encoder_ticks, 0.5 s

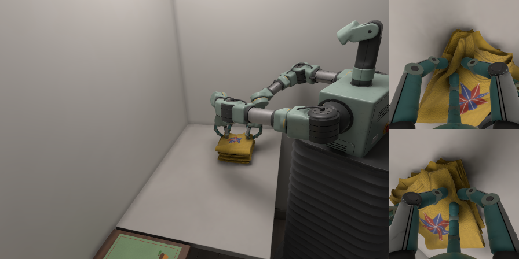R joints 88 15 -106 96 -133 86 85, 527 -25 88, 23 0 -97, -89 40 -21, 19, tips 0 -20 145, 13 7 145, -15 8 144. L joints 84 9 -100 49 -105 83 -75, 645 54 88, 3 -17 -98, 1 -99 17, 25, tips 0 22 146, 17 -10 145, -17 -9 145. Torso joints 379. Base. Camera -292 1004 871, 69 -54 -48, -66 -75 -10
3048,2220,839,3142,534,3023,3011,19,0,-20,145,13,7,145,-15,8,144,3006,2151,910,2601,859,2993,1190,25,0,22,146,17,-10,145,-17,-9,145,379,0,0,2048

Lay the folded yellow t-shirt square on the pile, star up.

3052,2221,840,3148,535,3026,3013,43,0,-29,146,26,15,146,-25,15,147,3010,2150,910,2598,860,2997,1186,41,0,27,146,22,-13,145,-25,-15,146,379,0,0,2048
